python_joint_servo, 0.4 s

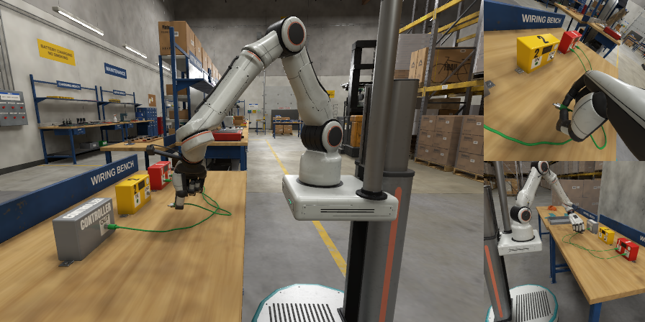R joints -31 25 115 -65 65 125, 565 134 48, 15 4 -99, 24 -97 0, 0, tips 24 52 153, 26 80 156, 9 64 89, -14 61 80, -31 60 72. Torso joints 533. Base. Camera 333 902 362, 2 -98 -20, -100 -2 0
arm.servo_j([-0.539, 0.429, 2.000, -1.138, 1.139, 2.188])
arm.gripper.move(0.000)
arm.move_thumb(0.024, 0.052, 0.153)
arm.move_index(0.026, 0.080, 0.156)
arm.move_middle(0.009, 0.064, 0.089)
arm.move_ring(-0.014, 0.061, 0.080)
arm.move_little(-0.031, 0.060, 0.072)
torso.move(0.533)
base.move(0.000, 0.000, 0.000)

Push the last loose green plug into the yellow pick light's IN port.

arm.servo_j([-0.384, 0.557, 1.834, -1.102, 1.244, 2.178])
arm.move_thumb(0.027, 0.074, 0.142)
arm.move_index(0.030, 0.060, 0.144)
arm.move_ring(-0.015, 0.061, 0.080)
arm.move_little(-0.031, 0.059, 0.073)
